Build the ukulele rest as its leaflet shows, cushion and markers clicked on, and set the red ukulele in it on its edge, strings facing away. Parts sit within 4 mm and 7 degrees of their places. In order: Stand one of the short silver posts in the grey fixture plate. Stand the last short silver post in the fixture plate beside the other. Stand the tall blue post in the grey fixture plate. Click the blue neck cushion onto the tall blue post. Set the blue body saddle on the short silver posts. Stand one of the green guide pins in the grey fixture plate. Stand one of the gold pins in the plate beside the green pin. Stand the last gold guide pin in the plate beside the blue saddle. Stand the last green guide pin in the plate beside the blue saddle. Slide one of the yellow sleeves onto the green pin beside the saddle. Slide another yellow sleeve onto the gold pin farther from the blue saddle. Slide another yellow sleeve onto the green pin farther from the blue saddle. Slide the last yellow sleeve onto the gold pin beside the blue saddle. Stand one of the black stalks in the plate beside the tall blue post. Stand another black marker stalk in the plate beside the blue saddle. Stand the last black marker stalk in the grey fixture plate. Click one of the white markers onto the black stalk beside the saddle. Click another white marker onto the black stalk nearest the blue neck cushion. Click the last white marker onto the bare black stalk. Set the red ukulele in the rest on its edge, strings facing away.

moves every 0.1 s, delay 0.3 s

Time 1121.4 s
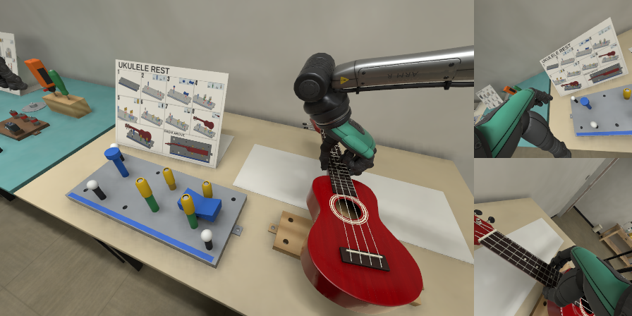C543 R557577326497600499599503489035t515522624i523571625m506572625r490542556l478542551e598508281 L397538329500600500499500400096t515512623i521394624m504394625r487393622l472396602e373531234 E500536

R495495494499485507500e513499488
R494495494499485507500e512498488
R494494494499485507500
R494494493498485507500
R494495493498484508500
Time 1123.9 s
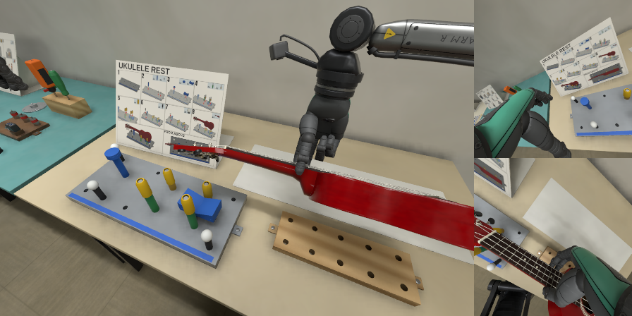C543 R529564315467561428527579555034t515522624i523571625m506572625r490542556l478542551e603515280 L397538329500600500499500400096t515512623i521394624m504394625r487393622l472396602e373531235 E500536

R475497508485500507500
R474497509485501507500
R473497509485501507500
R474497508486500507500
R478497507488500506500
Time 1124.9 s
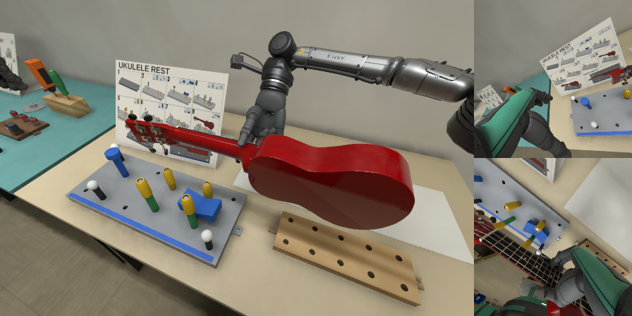C543 R503560323457510410505599509034t516522624i523571625m506572625r490543556l478542551e576527297 L397538329500600500499500400096t515512623i521394624m504394625r487393622l472396602e373531234 E500536

R490498502496500502500
R497499500
hold
hold
hold
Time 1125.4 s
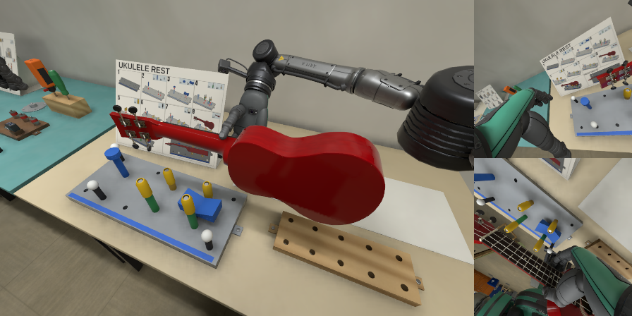C543 R496559325458500409500600500034t516522624i523571625m506572625r490543556l478542551e567530299 L397538329500600500499500400096t515512623i521394624m504394625r487393622l472396602e373531234 E500536

hold
B501503500
Rt502528491i499484497 B505511500
B510522500
B514534499
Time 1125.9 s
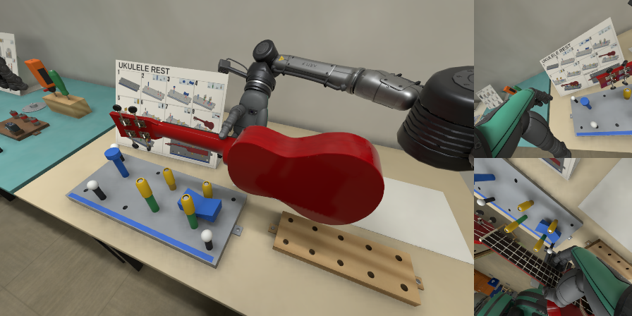C543 R496559325457500410500600500034t516522624i523571625m506572625r490543556l478542551e566530300 L397538329500600500499500400096t515512623i521394624m504394625r487393622l472396602e372531235 E500536

B518544499
B522551500
B524556500
B524558499
B523557499
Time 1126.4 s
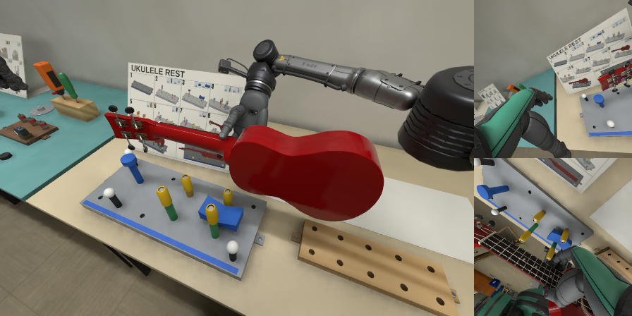C543 R496559325457500410500600500034t516523624i524572626m507572625r490543556l478542551e567530300 L397538329500600500499500400096t515512623i521394624m504394625r487393622l472396602e373531235 E500536

B522553499
B520547499
B517539500
B512529500
B507517500
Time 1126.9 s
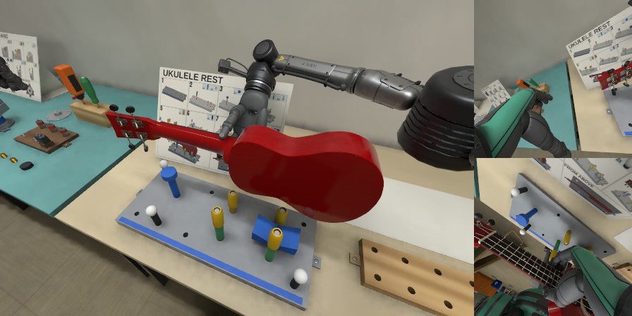C543 R496559325457500410500600500034t516523624i524572626m507572626r490543556l478542551e568530299 L397538329500600500499500400096t515512623i521394624m504394625r487393622l472396602e374531234 E500536

hold
hold
hold
hold
hold
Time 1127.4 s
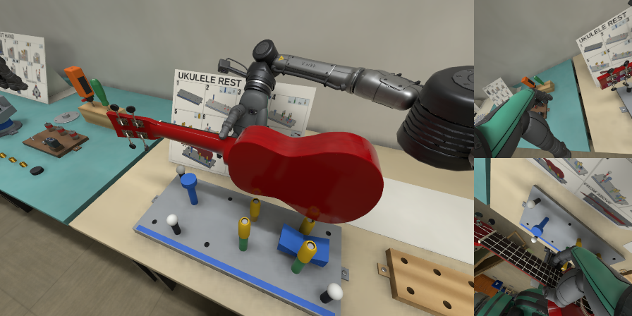C543 R496559325458500409500600500034t516523624i524572626m507572626r490543556l478542551e567530300 L397538329500600500499500400096t515512623i521394624m504394625r487393622l472396602e373531235 E500536

R498499500
hold
hold
hold
hold
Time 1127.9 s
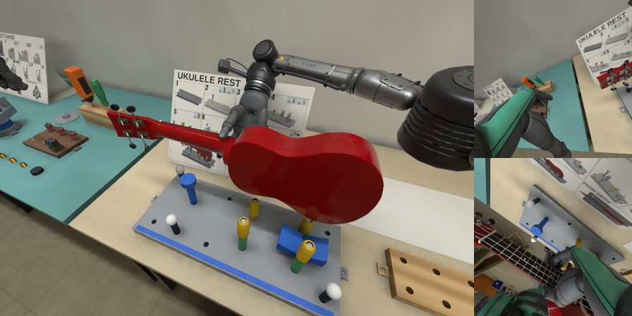C543 R496559325457500410500600500034t516523624i524572626m507572626r490543556l478542551e567530299 L397538329500600500499500400096t515512623i521394624m504394625r487393622l472396602e373531234 E500536

R498507498501500500500
R498515495502501499500
R498517494
R498514495502501499500
R498512495
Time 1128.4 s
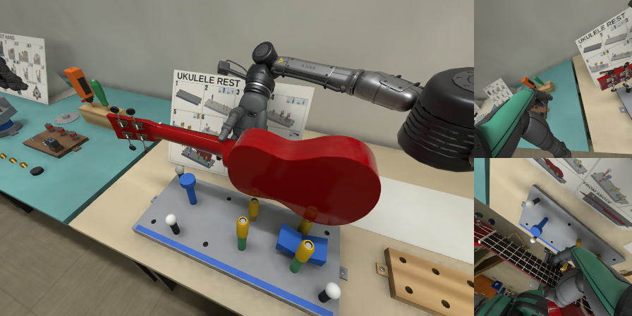C543 R495563324457502410500600502034t516523624i524572626m507572626r490543556l478542551e568531299 L397538329500600500499500400096t515512623i521394624m504394625r487393622l472396602e373531234 E500536

R498511494
R497510492501500500500
R497507492
R498503494
R500501498
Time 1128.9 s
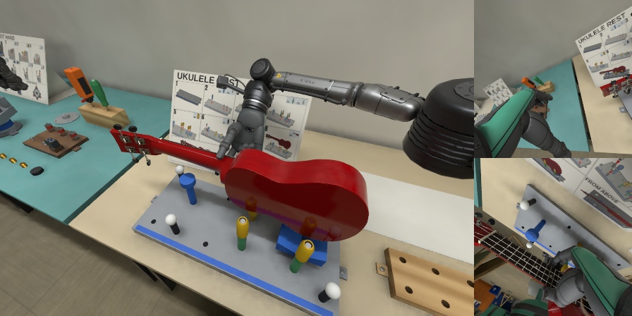C543 R494570321456504410501600504034t516523624i524572626m507572626r490543556l478542551e571534299 L397538329500600500499500400096t515512623i521394624m504394625r487393622l472396602e373531234 E500536

hold
R500499500
hold
R500501499
R500503499
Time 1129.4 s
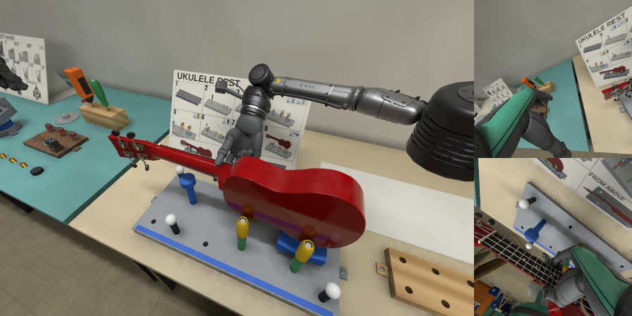C543 R493571320456504410501600504034t516523624i524572626m507572626r490543556l478542551e571534299 L397538329500600500499500400096t515512623i521394624m504394625r487393622l472396602e373531234 E500536

R500504498
R499504499
R500504499
R500504499500501499500
R500504500501501499500
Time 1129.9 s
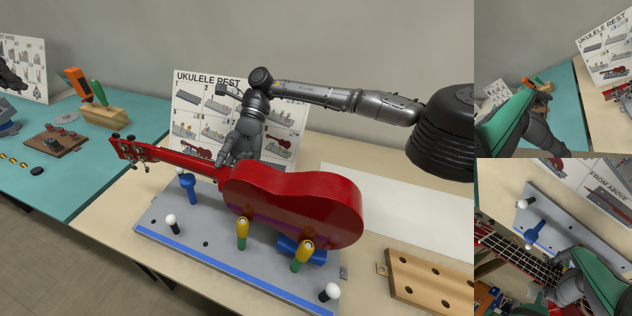C543 R493573320456504410501600504034t516523624i524572626m507572626r490543556l478542551e571535299 L397538329500600500499500400096t515512623i521394624m504394625r487393622l472396602e373531235 E500536

R500504500
R500504499
R500504499
R500504499
R500504499
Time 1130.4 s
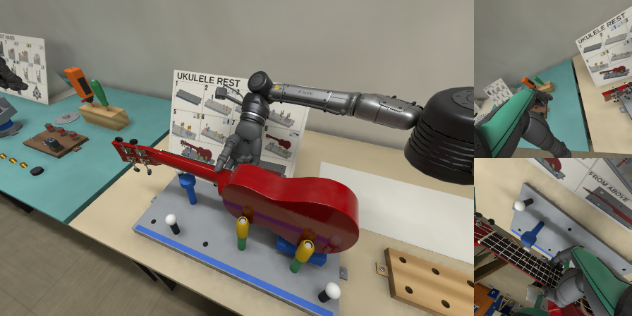C543 R493576319455506411502600505034t516523624i524572626m507572626r490543556l478542551e572536299 L397538329500600500499500400096t515512623i521394624m504394625r487393622l472396602e373531235 E500536

R500505500t504528491i498484495m499485494
R500504500
R500504500
R500504499
R500504499
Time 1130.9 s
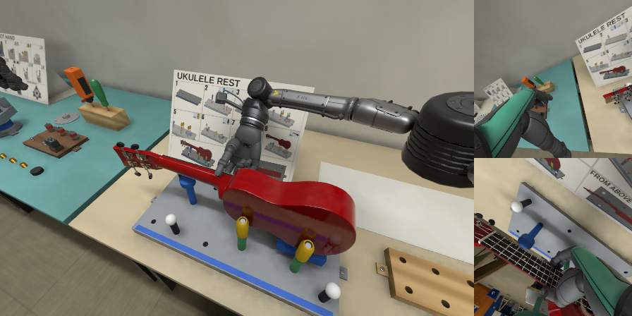C543 R493579319455506411502600505034t516523624i524572626m506572625r490543556l478542551e571537299 L397538329500600500499500400096t515512623i521394624m504394625r487393622l472396602e373531235 E500536

R501504500t501528492
R501504500
R500504499
R500505499e499498500
R500504500e499498500
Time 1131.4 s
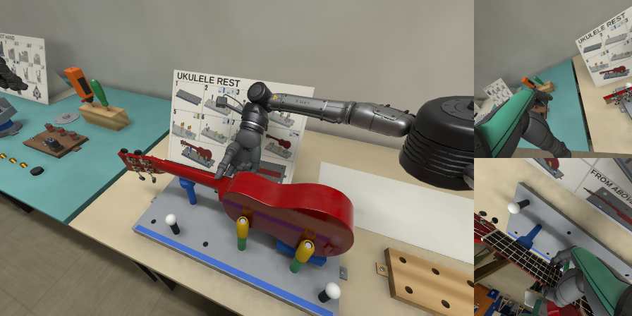C543 R493582320455506411502600505034t517522624i524572625m506572625r490543556l478542551e571539299 L397538329500600500499500400096t515512623i521394624m504394625r487393622l472396602e373531235 E500536

R500502500
hold
R500499500
hold
hold
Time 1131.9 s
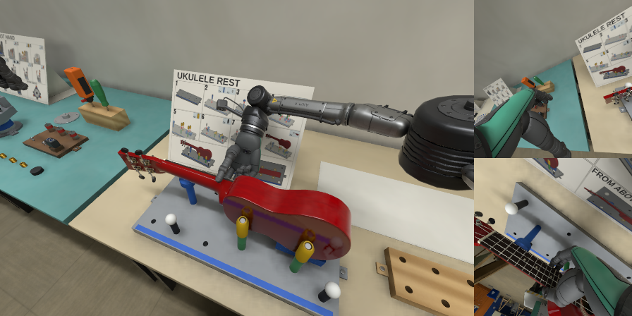C543 R493583319455506411502600505035t515521625i524570625m506571625r490543556l478542551e571539299 L397538329500600500499500400096t515512623i521394624m504394625r487393622l472396602e373531235 E500536

R500499500
hold
hold
R500500500501500500500t501517496i499492498m499493498
Rt500502500i500499500m500499500
Rt500499500i500501500m500501500
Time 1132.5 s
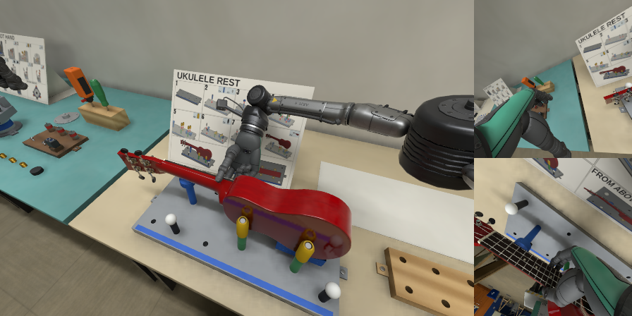C543 R493583319455506411502600505034t516521625i524570625m506571625r490543556l478542551e571538299 L397538329500600500499500400096t515512623i521394624m504394625r487393622l472396602e373531235 E500536

Rt500499500i500502500m500502500
Rt500499500i500502500m500502500
Rt500498500i500503500m500503500
Rt500492499i500507500m500507500r500499502l500499501
Rt500488499i500512500m500513500r500498506l501498505
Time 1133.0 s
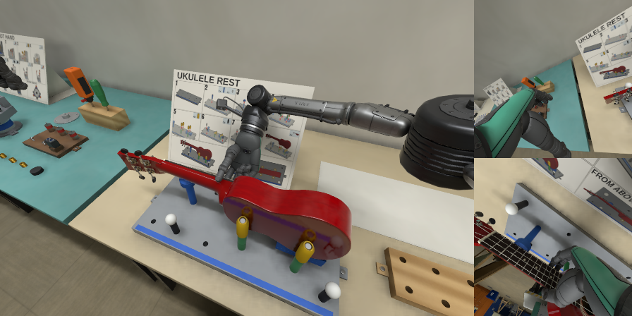C543 R493583319455506411502600506040t515518625i524573625m506574625r490543556l478542551e571538299 L397538329500600500499500400096t515512623i521394624m504394625r487393622l472396602e373531235 E500536

Ri500511500m500511500r500499505l500499504
Rt500495500m500506500r500499503l500499503
Rr500498504l500500502
hold
R502498504
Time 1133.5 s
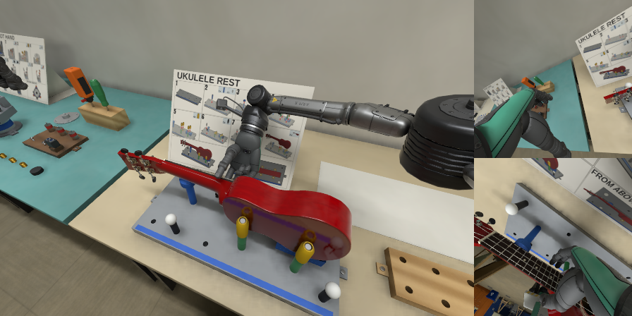C543 R493583319455506411502600506064t515507624i524586625m506586625r490541561l478540555e571538299 L397538329500600500499500400096t515512623i521394624m504394625r487393622l472396602e373531235 E500536

R505495513503500499500r500500502l500500502
R507486517507500497500
R505472514511500495500r500501501
R504462507514500494500r500501501l501500501
R505460502516500494500l501500501
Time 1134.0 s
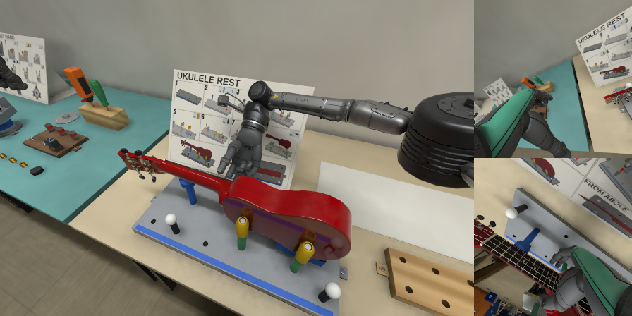C543 R495580324456512411504599511064t515507624i524586625m506586625r490539565l478540558e570536299 L397538329500600500499500400096t515512623i521394624m504394625r487393622l472396602e373531234 E500536

R508463499517500494500e516463491
R513466497517500493500
R519468495516500493500l500499501
R524470494515500494500
R524475493513499495500
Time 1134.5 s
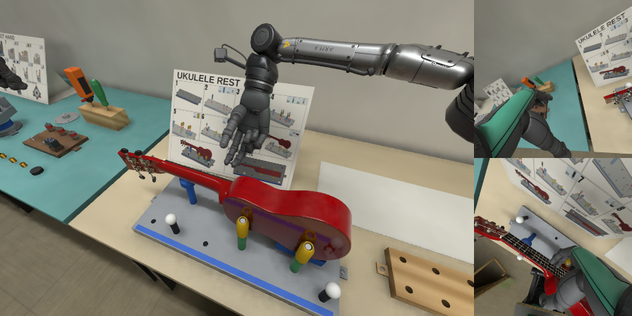C543 R500560325459545421518589542064t515507624i524586625m506586625r490540566l479540559e577517295 L397538329500600500499500400096t515512623i521394624m504394625r487393622l472396602e373531235 E500536

R521480494510499496500
R514487496506500497500
R506494499
hold
R500500500
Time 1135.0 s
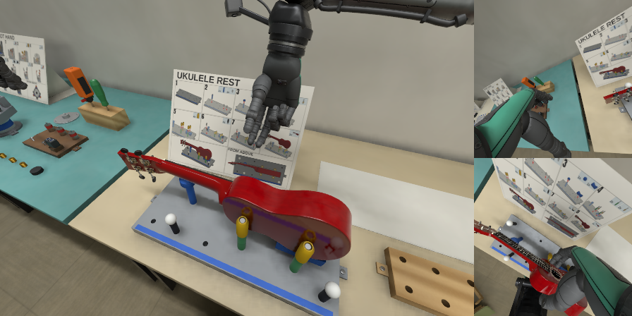C543 R510550323463562431524578558064t515507624i524586625m506586625r490540566l478539560e588508287 L397538329500600500499500400096t515512623i521394624m504394625r487393622l472396602e373531235 E500536

hold
hold
hold
hold
hold
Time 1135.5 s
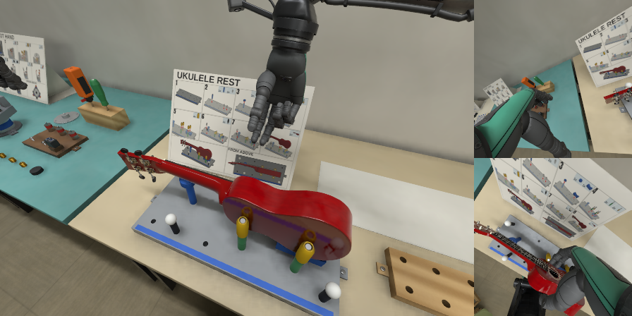C543 R511550323463562431524578558064t515507624i524586625m506586625r490540566l478539560e588508287 L397538329500600500499500400096t515512623i521394624m504394625r487393622l472396602e373531235 E500536

hold
hold
hold
hold
hold
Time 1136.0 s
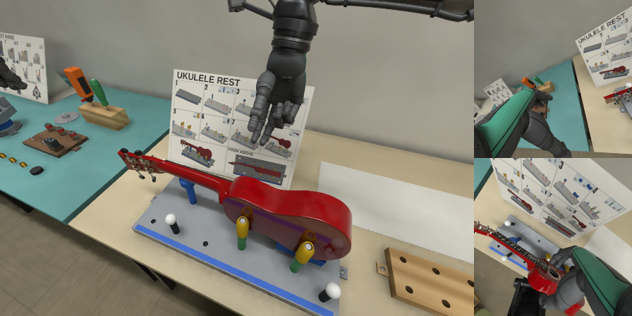C543 R511550323463562431524578557064t515507624i524586625m506586625r490540566l478539560e588508287 L397538329500600500499500400096t515512623i521394624m504394625r487393622l472396602e373531235 E500536

done
